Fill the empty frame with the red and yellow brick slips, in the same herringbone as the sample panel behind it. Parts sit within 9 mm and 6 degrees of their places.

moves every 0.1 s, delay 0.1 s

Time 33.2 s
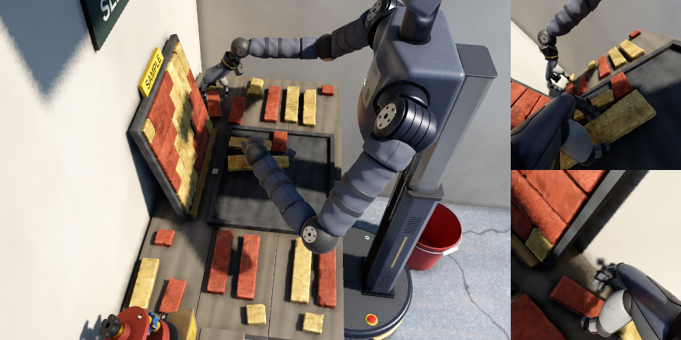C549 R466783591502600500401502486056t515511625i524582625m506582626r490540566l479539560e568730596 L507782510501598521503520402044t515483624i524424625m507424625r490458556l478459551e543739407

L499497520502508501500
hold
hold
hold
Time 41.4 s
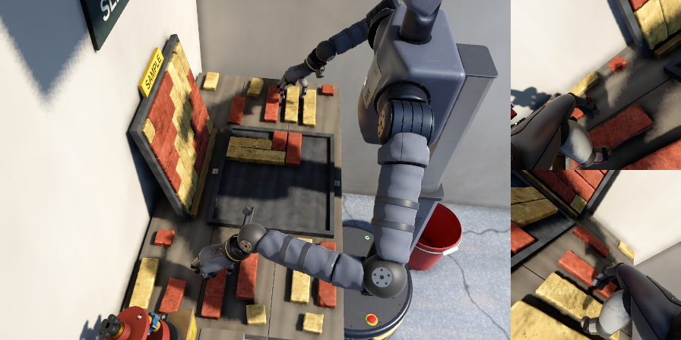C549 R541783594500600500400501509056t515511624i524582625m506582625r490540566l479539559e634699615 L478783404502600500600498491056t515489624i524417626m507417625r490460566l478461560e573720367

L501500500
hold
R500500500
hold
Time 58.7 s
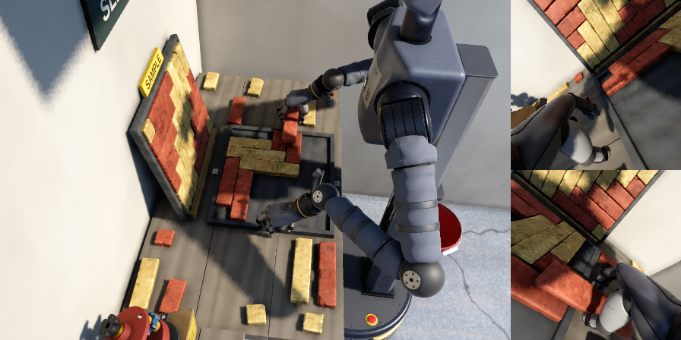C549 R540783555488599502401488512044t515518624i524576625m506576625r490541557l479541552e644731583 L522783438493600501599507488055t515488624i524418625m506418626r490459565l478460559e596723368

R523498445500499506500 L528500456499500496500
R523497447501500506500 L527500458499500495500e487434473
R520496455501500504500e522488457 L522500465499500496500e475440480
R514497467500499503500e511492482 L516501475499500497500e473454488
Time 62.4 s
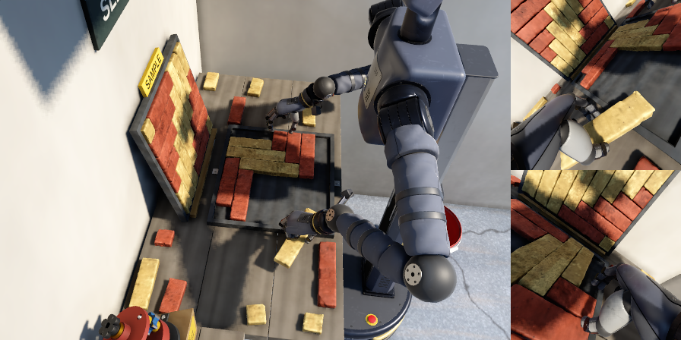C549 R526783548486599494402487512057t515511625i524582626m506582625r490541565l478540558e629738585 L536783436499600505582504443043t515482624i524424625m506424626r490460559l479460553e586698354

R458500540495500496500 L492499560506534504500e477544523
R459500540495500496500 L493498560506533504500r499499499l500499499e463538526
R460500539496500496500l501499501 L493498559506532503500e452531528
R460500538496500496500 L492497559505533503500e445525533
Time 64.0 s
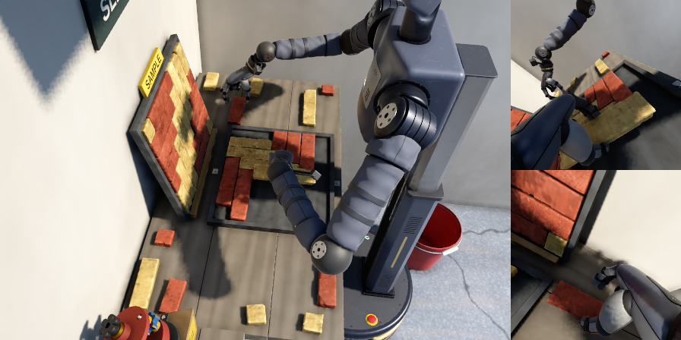C549 R487783585499598481401502512057t515511625i524582626m506582625r490540566l479539560e591730604 L529782492503597523489523403043t515482624i524424625m507424626r490457556l478458551e548728384

R501526499 L500519500
R500518500 L498510501
R500510500 L498504502
R500505500 L498502503
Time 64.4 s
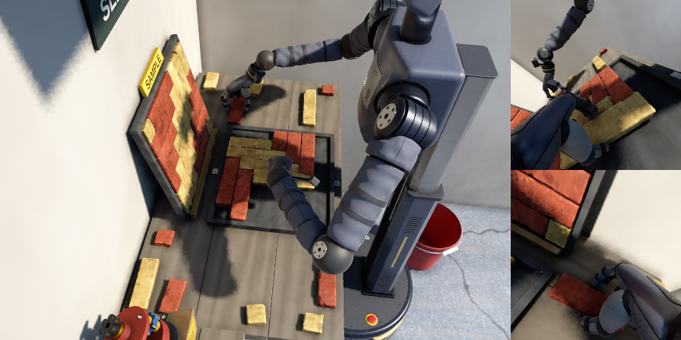C549 R488792584500598481401502512057t515511625i524582626m506582625r490540566l479539560e591733601 L529788492503597523489523403043t514482624i524424625m507424626r490457556l478458551e549730386

L499500503
hold
L500499500
hold
Rt500504500i500496500m500496500 L500500500t502468491i499516497m499516495
Rt500512500i500488500m500488500 Lt501489498i500506499m500506498
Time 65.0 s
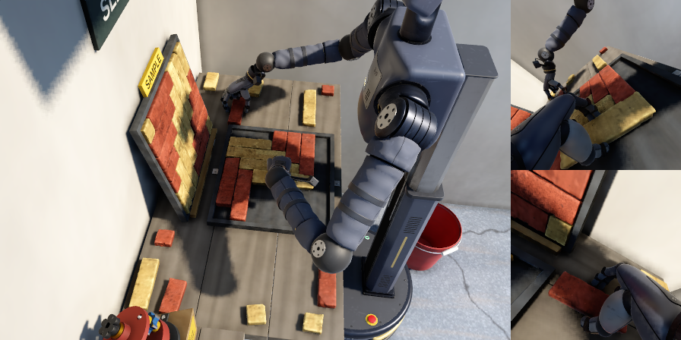C549 R487794585499598481401502512057t515511625i524582626m506582625r490540566l479539560e590733600 L529789493503597523489523403043t514482624i524424625m507424626r490457556l478458551e548730387

Ri500488500m500488500 L500499500t500501500i500499500m500499500
Rt500502500i500499500m500500499 L500497500499500500500t500502500i500498500m500498500
Rt501517497i499494499m500495498r500501498l500501498 L500495500t500502500i500496500m500496500
Rt503533491i498487497m500488495r500500497l501500497 L500488500t500503500i500495500m500495500
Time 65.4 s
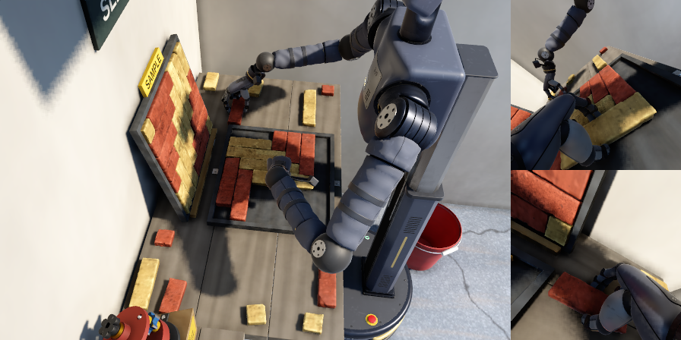C549 R487794585499598481401502512047t515515625i524576626m506576626r490540566l479539560e590733600 L528789493503597523489523403048t514486625i524423625m507423626r490457556l478458551e548730387

R501498500t504540486i498481495m499483494 L501482497500499500500t500506500i500494500m500495500r500502504l500501504
R500487500t503538487m499482494r500500497l501500497 L502485485499494499500t500504500i500497500m500497500r500501504l500501503
R500475497t504540486i498476494m499478493r500500497 L504492470498489499500t501502500r500502507l501502506
R503471483500500501500l500500498 L507498454498484498500t501499500i500501500l500501503
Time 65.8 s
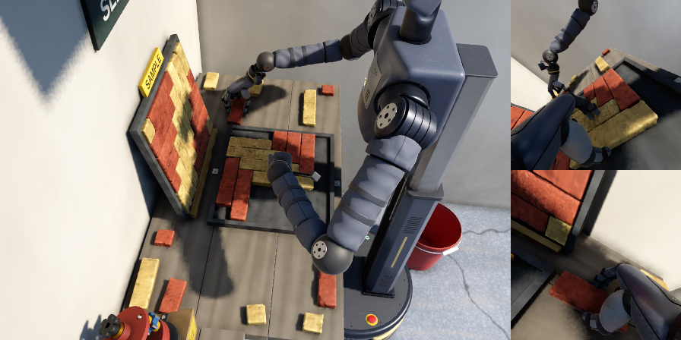C549 R488793585500598481401502512044t515518624i523577626m506577625r490540563l479539557e591733601 L529784492502597523490523403056t514489625i524417625m507418626r490458558l478459552e549728383

R507476466500500502500r500500497l500500498 L508499443498480498500r500500504
R510486449501500504500i498477494l500500498 L509500439497479498500t500499500r500500502l500500502
R511494439501500505500 L509500439496479498500r500500502
R512499434500500505500t503541485r500501497l500501498 L508501440496479497500
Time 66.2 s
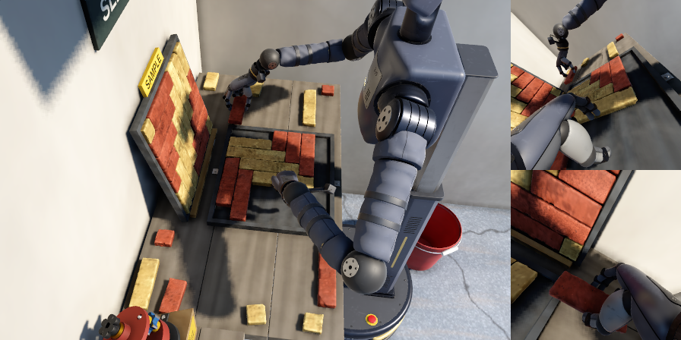C549 R489783575497598481401500513044t515518624i523576625m506576625r490540560l479539554e594734599 L531783472500598519516519403057t515489624i524418625m507417625r490459563l478460556e564716366

R512500436500500505500 L507500442497479497500r500500502l501500502
R511500444501499505500 L507500449497482498500
R509499453501499504500 L506501457497485499500e512463487
R507499459500500503500r499501499l500501499 L505501463498486499500e507467491
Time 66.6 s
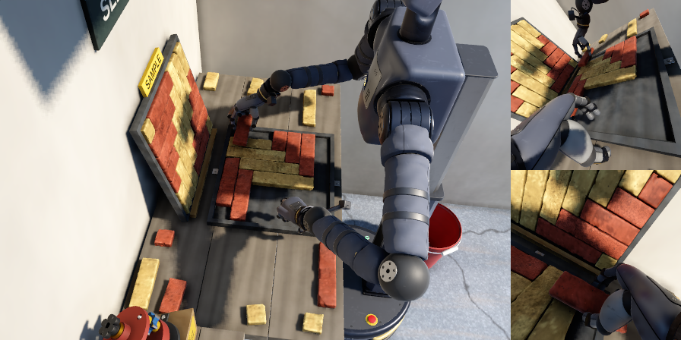C549 R495783545489598482401491512044t515518624i523576625m506576625r490541557l479540552e598745585 L535783443498599514548513413056t515489624i524418625m507417625r490459566l479461559e576697354

R505499468499500502500 L504500472498489498500r500501500
R504500478500500502500 L504500480498492498500
R504500483r500502499 L502500484499494499500
R504499483500499501500 L502500484499494500500e499486498
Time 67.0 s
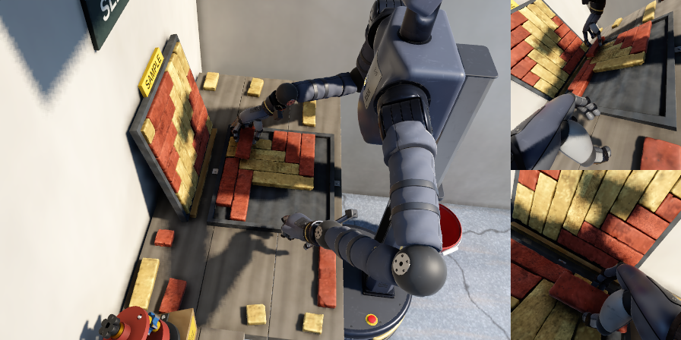C549 R497783531485597483402487512044t515518624i523576625m506576625r490541556l478541551e599749575 L537783431498599510562509422056t515489624i524418625m507417625r490460566l479461560e578686351

R504499483500499501500 L503501483498494500500e494484498
R503499483500500502500 L503500484499494499500e485481500
R503499484 L502500486499495499500e478479502
R504499480500500502500 L502500483499494499500e473477504
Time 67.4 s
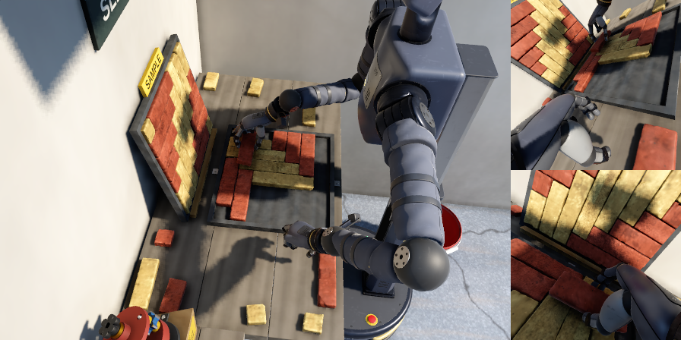C549 R499783524483597483402485512044t515518624i523576625m506576625r490543556l478541551e600751569 L538783424498600509568507427056t515489624i524418625m507417625r490460566l479461560e576679351

R506500468500500503500 L504500472499489499500e471471506
R508499456500500503500e504505469 L505499460499485499500
R511499446501500504500e495504476 L506499451498482499500
R512498439501499505500e483503485 L508500444497480498500
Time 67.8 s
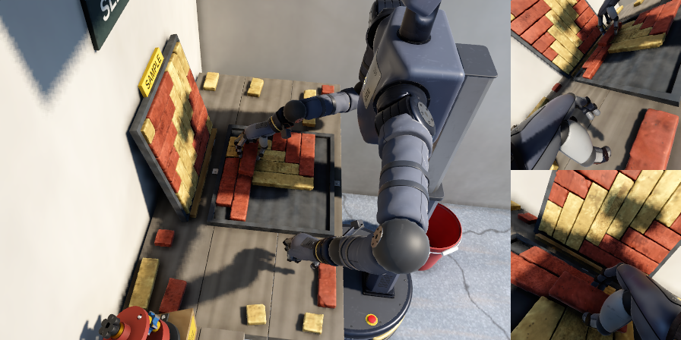C549 R501783511480596483402482512044t515518624i523576625m506576625r490543556l478541551e602754560 L539783412498600507578505438056t515489624i524418625m507417625r490460566l479461560e564667353

R512499436501499505500e482503480 L508500440496479497500
R512497436500500505500e490503464 L507500440496478497500
R511497442500500505500e499502459 L506500446497480498500
R510497452500499504500e501500465 L506500456498484498500
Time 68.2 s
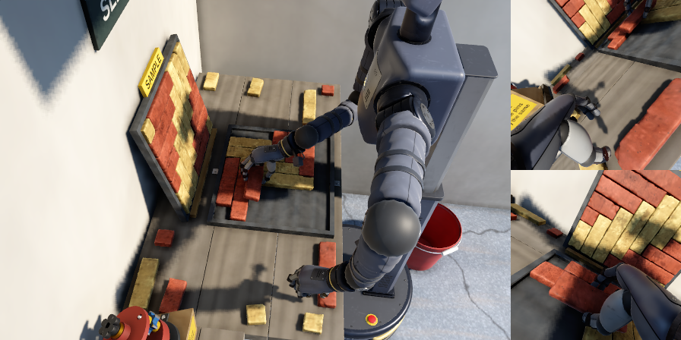C549 R506783484473595484404474511044t515518624i523576625m506576625r490543556l478541551e596755549 L542783387500600502593500464056t515489624i524418625m507417625r490460566l479461560e559659356

R507497469e500499478 L504500472498490498500
R503498488500500501500 L502500489
L500500499499499500500
hold
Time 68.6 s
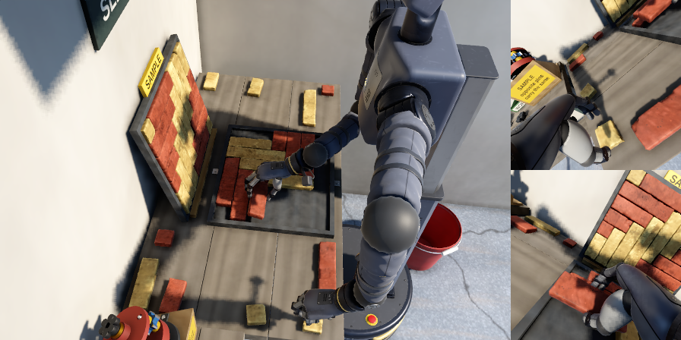C549 R508782469469594484405471511044t515518624i523576625m506576625r490543556l478541551e596755538 L544783373502600500598498480056t515489624i524418625m507417625r490460566l479461560e558657357

hold
R500504500 L501508500
R500509501 L501516500
R500510501 L501518500
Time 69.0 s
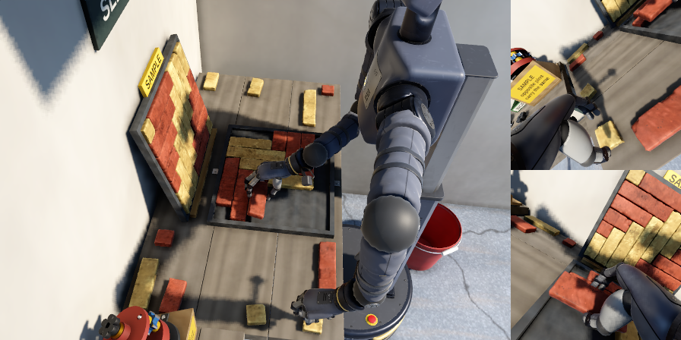C549 R508782470469594484405470511044t515518624i523576625m506576625r490543556l478541551e597755538 L544784374502600500598498480056t515489624i524418625m507417625r490460566l479461560e559658356

R500506501 L500515500
R501502502 L500512500
R501502503 L500509500
R501506503 L501506501
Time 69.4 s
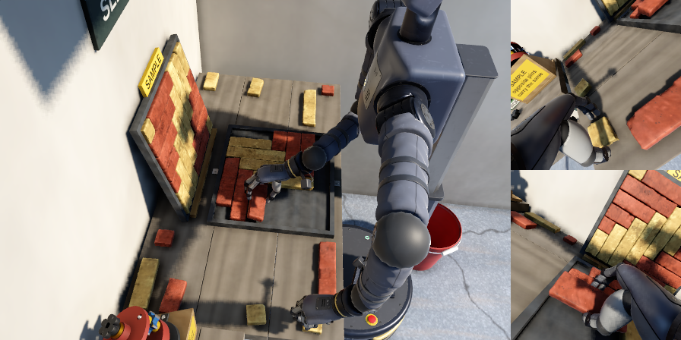C549 R508786470469594484405470511044t515518624i523576625m506576625r490543556l478541551e597755539 L544791373502600500598498480056t515489624i524418625m507417625r490460566l479461560e565665353

R500511502 L501504501
R498508501 L500503500
R497503500
R498500500
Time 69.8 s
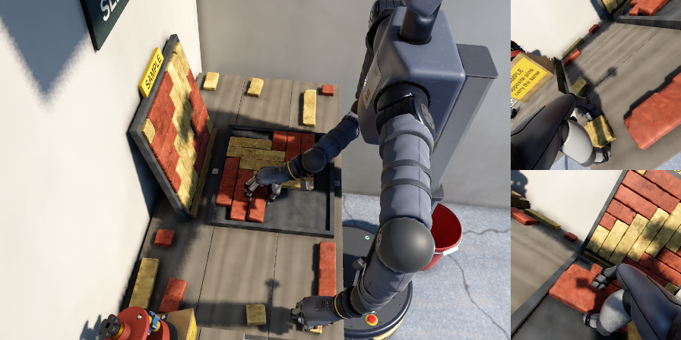C549 R508789471469594485405470511044t515518624i523576625m506576625r490543556l478541551e597755540 L544793374502600499598498480056t515489624i524418625m507417625r490460566l479461560e567667353

hold
hold
R499500500t501522495i499489498m500489497 Lt500492500i500508500m500509500
R499499500t500499500i500499500m500499500 Lt500488500i500512500m500512500
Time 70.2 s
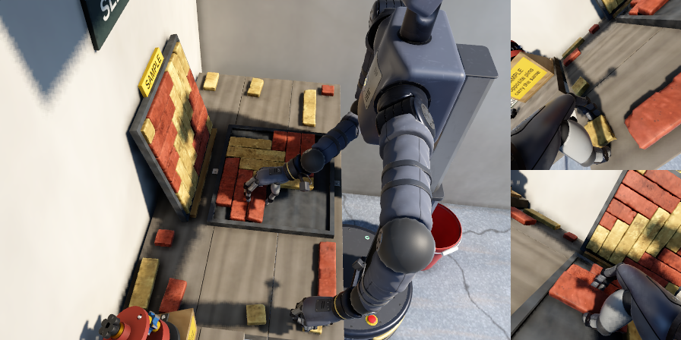C549 R508790471469594484405470511044t515517624i523576625m506576625r490543556l478541551e597755539 L544793374502600499598498480056t515489624i524418625m507417625r490460566l479461560e567667353

R500498500t500499500i500502500m500502500 Lt500488500i500512500m500512500
R500495500t500498500i500503500m500503500 Lt500494499i499502499m499502499
R500487500t500499500i500505500m500505500 Lt502477495i498507498m499507497r500500497l500500498
R501482503500501500500t500493499i500507500m500507500r500498502l500499501 L500498501t504461488i498514496m499514494
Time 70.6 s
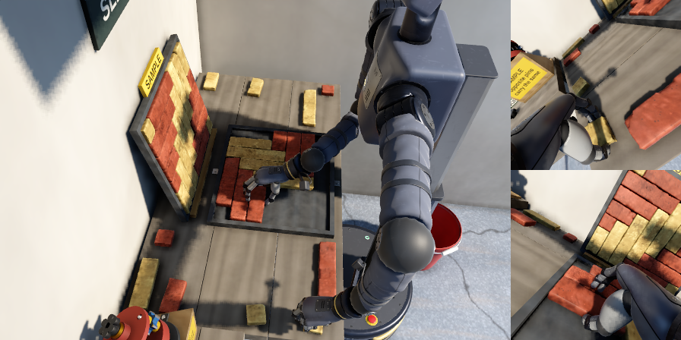C549 R507789471469594484405470511048t514514624i523577625m506577625r490543556l478541551e597755539 L544793374502600499598498480046t515486625i524425626m507425626r490460566l479461560e567667353

R505486514499504499500t500495500i500504500m500504501r500499504l500499503e505500506 L500487501t504460487i498519496m499518494r500500497l501500497
R510493528499508498500t501498500r500497505l501497504e513500513 L500476503500501500500t504460486i498523494m499522492r500500497
R516498542499512497500m501500500r500499506l501499506e523500517 L499474517500506500500r500500497l501500498
R519499550499515496500l500500504e529499518 L498479534500511500500r500500497l500500498
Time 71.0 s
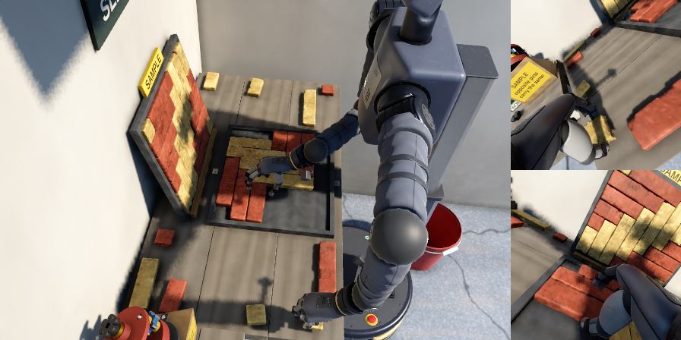C549 R510783479469594486406472519058t515510624i523583625m506583626r490541560l478539554e600755542 L544787375502600499598498478044t515482624i523423625m506423625r490460562l479461556e563662354

R521500553499516496500t500501500r500500504l500500503e530497519 L498489549501516501500t503460486r500500497l500500498
R522500553499516496500l500500502e528496522 L498497559501520501500
R522500553499516496500r500500502e524494526 L499500564501521501500m500521493r500499497l500499498
R520500550499515496500r500500502l501500501e522493523 L500499562502520500500
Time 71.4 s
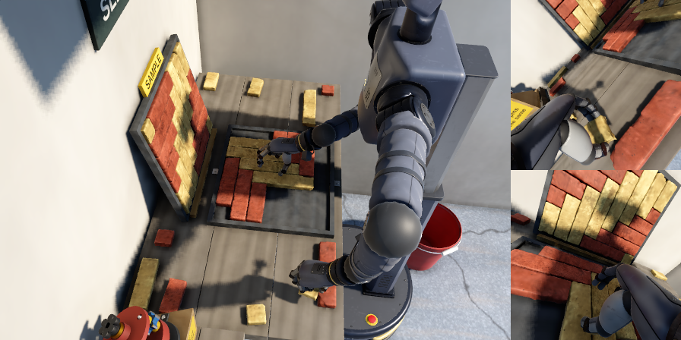C549 R518783499472595490410478538057t515511624i523583625m507583625r490540564l478539558e612754551 L543783393501600500591499458043t515482624i523423625m506424625r490460560l479460554e560660355

R515500537499511497500e517494515 L500499546502515500500
R510500522499507498500e511497508 L500500528501509501500i499523495r499499499l500499498
R506500514500505499500e507498504 L500501518500505501500
R506501513501505499500e506497504 L501500516501505500500
